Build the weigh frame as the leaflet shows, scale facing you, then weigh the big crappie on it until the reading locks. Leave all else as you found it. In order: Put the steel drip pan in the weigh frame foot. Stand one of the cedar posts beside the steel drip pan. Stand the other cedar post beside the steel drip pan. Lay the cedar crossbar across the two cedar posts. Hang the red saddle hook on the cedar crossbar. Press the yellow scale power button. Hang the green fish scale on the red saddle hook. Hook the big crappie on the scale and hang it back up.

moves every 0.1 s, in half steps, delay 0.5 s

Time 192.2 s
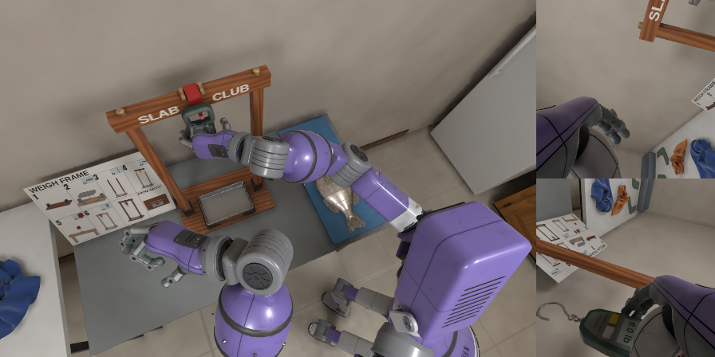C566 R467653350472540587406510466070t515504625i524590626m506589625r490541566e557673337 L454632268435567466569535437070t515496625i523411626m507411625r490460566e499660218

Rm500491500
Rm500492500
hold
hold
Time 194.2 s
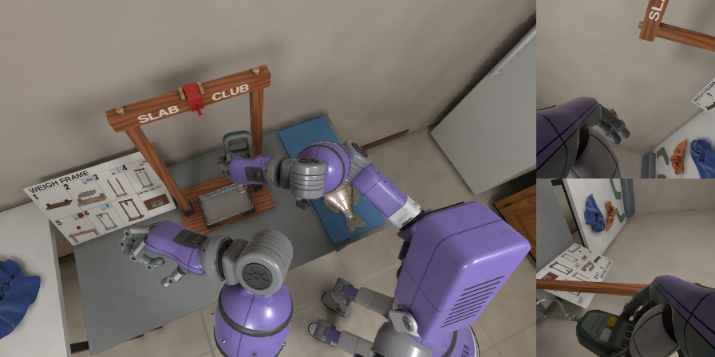C566 R489668336476566571404495472046t520517627i523578626m503579630r490541566e563686346 L454632268435567466569535437070t515496625i523411626m507411625r490460566e499660218

R570588566462508487500
R565584569462510487500
R564584574463514489500
R563584577466518490500
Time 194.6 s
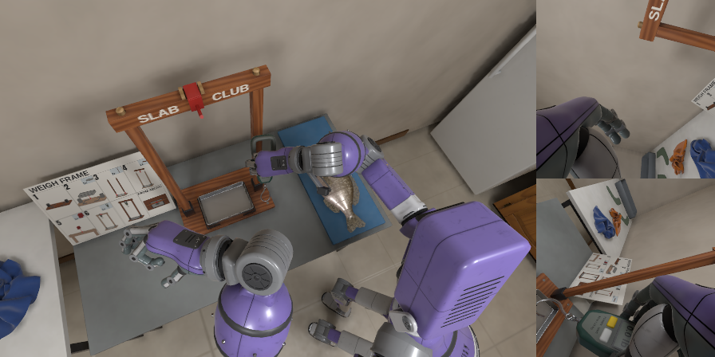C566 R505688344483585550403494477046t520517627i523578626m503579630r490541566e580697359 L454632268435567466569535437070t515496625i523411626m507411625r490460566e499660218

R560582581467522491500
R556580585471524494500e578522494
R553576587475526496500
R553578592477528497500
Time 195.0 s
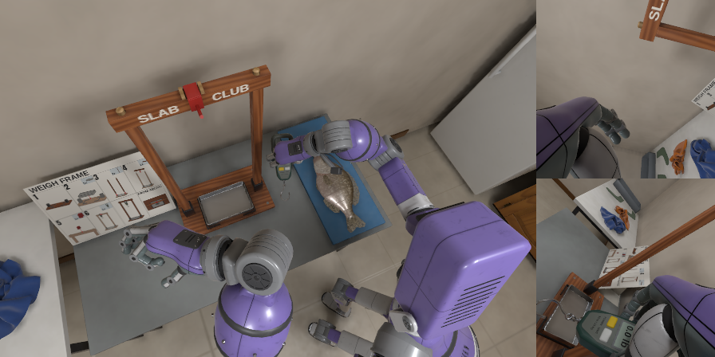C566 R520706356492596527402497483046t520517627i523578626m503579630r490541566e601707364 L454632268435567466569535437070t515496625i523411626m507411625r490460566e499660218

R554576593480530498500
R553576592484532500500
R554574589488532500500
R557576590491532501500
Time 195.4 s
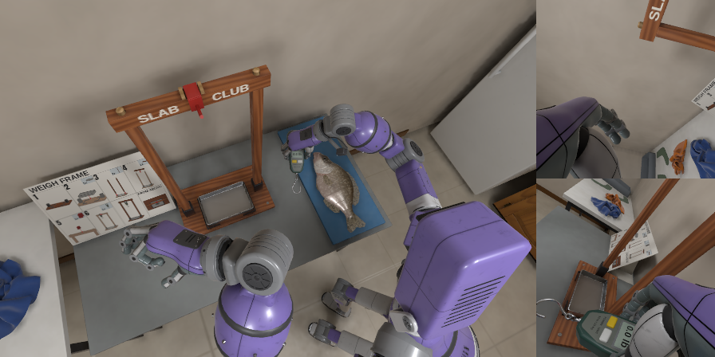C566 R532723371500600504400500498046t520517627i523578626m503579630r490541566e619712365 L454632268435567466569535437070t515496625i523411626m507411625r490460566e499660218

R556574585494532501500
R560576583494532501500
R563578581495532503500
R563580577498532504500
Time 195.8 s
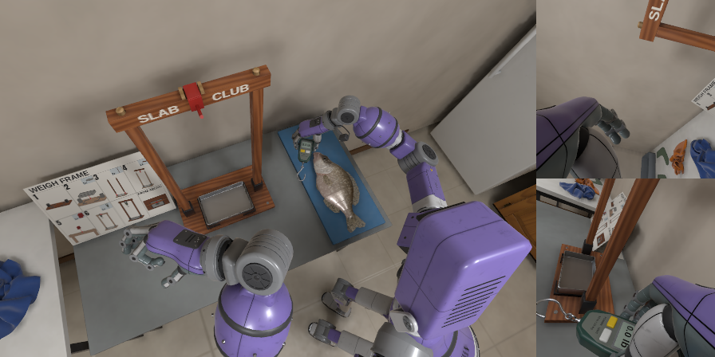C566 R543739389500599489402502518046t520517627i523578626m503579630r490541566e630714363 L454632268435567466569535437070t515496625i523411626m507411625r490460566e499660218

R562582571499534505500
R557580559500532507500
R544580544499524505500
R526572524500514504500
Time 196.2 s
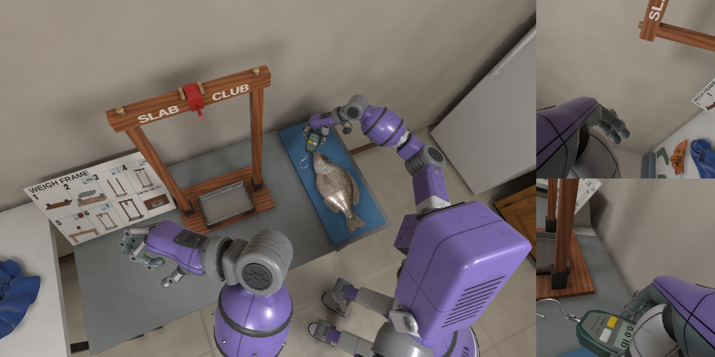C566 R555754407496598483408503540046t520517627i523578626m503579630r490541566e636716361 L454632268435567466569535437070t515496625i523411626m507411625r490460566e499660218

R508544509
R501516502
hold
hold
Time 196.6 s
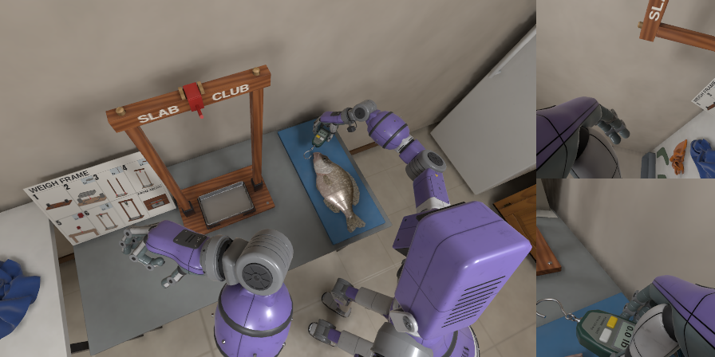C566 R567771422488598482420501560046t520517627i523578626m503579630r490541566e638720359 L454632268435567466569535437070t515496625i523411626m507411625r490460566e499660218

hold
hold
R502520511505494497500
R502540520510490497500
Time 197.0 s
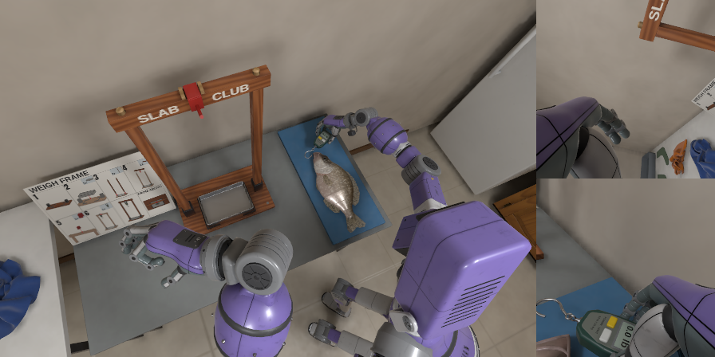C566 R571781425484597483424499564046t520517627i523578626m503579630r490541566e636725357 L454632268435567466569535437070t515496625i523411626m507411625r490460566e499660218

R503548517508492498500
R506536510
R514518508
R520502511
R524494514
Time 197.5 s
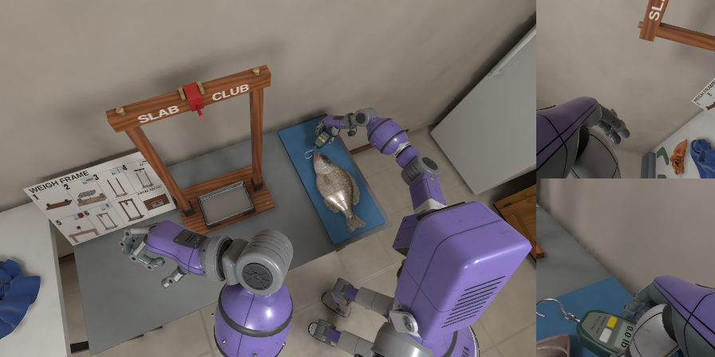C566 R571782426485598484423499563046t520517627i523578626m503578630r490541566e635726357 L454632268435567466569535437070t515496625i523411626m507411625r490460566e499660218

R523492516
R522492517
R521494516
R514496508
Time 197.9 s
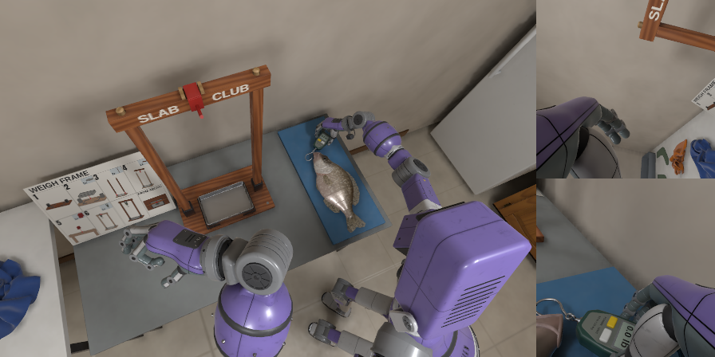C566 R572790429487598487420498561046t520517627i523578626m503578630r490541566e629729357 L454632268435567466569535437070t515496625i523411626m507411625r490460566e499660218

R506498503
hold
hold
R485476502516488488500
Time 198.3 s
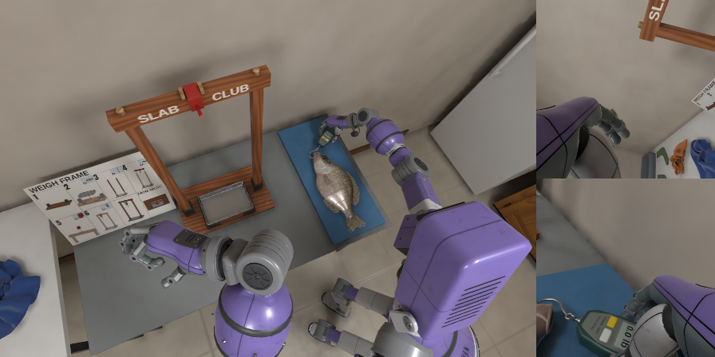C566 R577788432487598487421497561046t520517627i523578626m503578630r490541566e628727358 L454632268435567466569535437070t515496625i523411626m507411625r490460566e499660218

R469452502531476478500
R459436494541470471500
R458436487542468473500
R457432478544466477500e541458506
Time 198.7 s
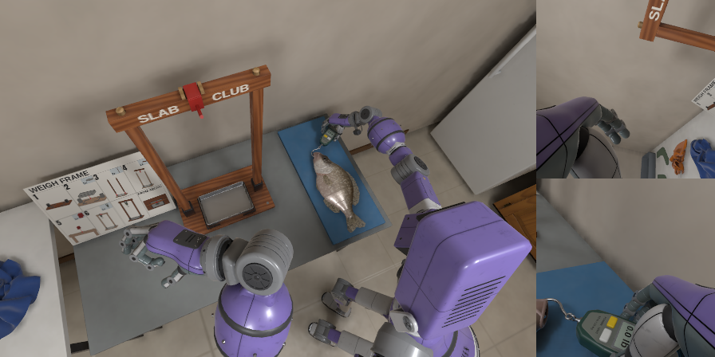C566 R579788433487598487421498561046t520517627i523578626m503578630r490541566e628726358 L454632268435567466569535437070t515496625i523411626m507411625r490460566e499660218

R456428472545462478500
R453430467543460478500
R450428469540460477500
R450418466539458480500m500491499
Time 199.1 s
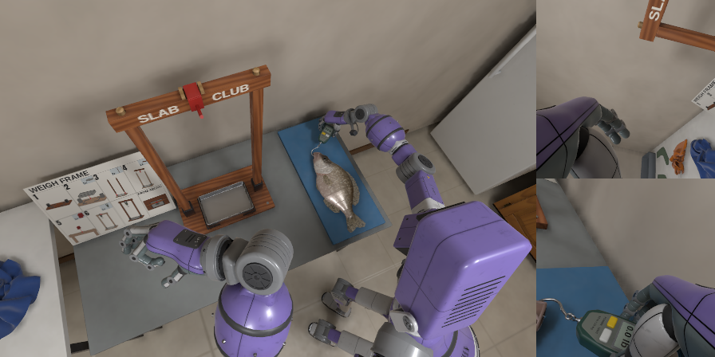C566 R574780433501600504413499549046t520517627i523578626m503578630r490541566e633724359 L454632268435567465569535437070t515496625i523411626m507411625r490460566e499660218

R454406457538456482500m500491500
R460402454536456486500
R460396451532456488500
R463390457526456492500m501491500
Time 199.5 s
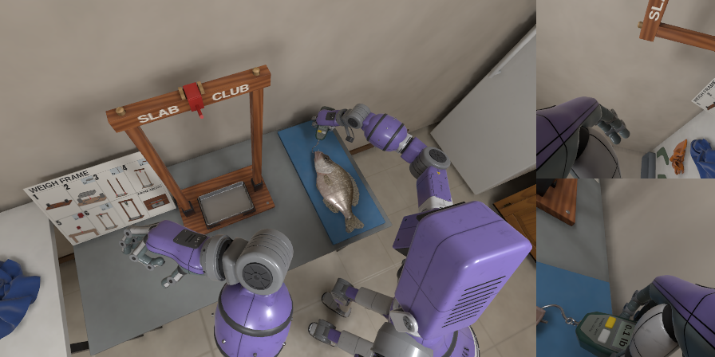C566 R566767430512592537403503525046t520517627i524578626m503578630r490541566e640715360 L454632268435567465569535437070t515496625i523411626m507411625r490460566e499660218

R466378457522458494500
R479370464513464499500
R489362465505470504500
R496352456502474511500
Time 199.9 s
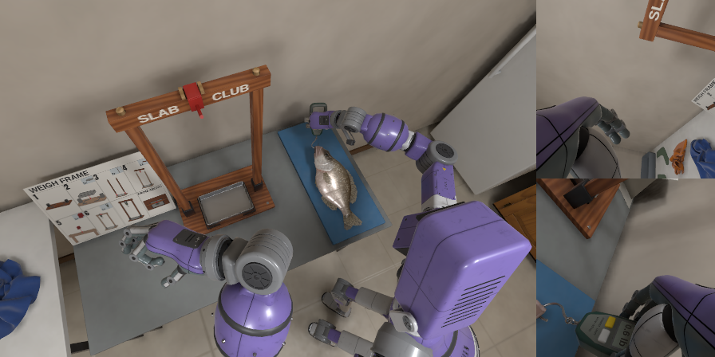C566 R556749422508577564401513497045t520517627i524578626m502577631r490541566e642708361 L454632268435567465569535437070t515496625i523411626m507411625r490460566e499660218

R496350442501476518500t497524496m500491500
R497348428501482522500
R499346422500488528500
R499344410498492533500t496524496
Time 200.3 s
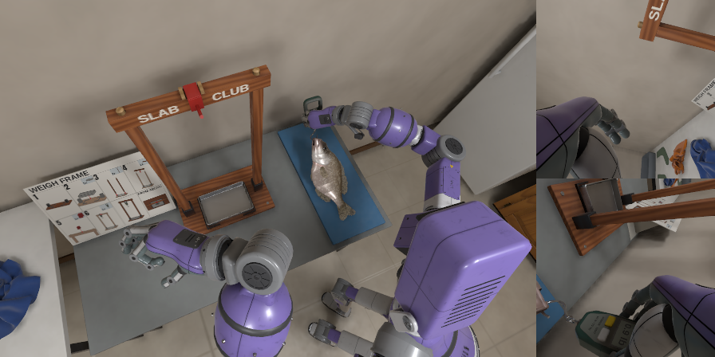C566 R549726414491565575406520472045t521518627i524578626m502577633r490541566e643700362 L454632268435567465569535437070t515496625i523411626m507411625r490460566e499660218

R497352400499496538500
R490358390499498538500
R478370386500500537500
R450412381503502526500
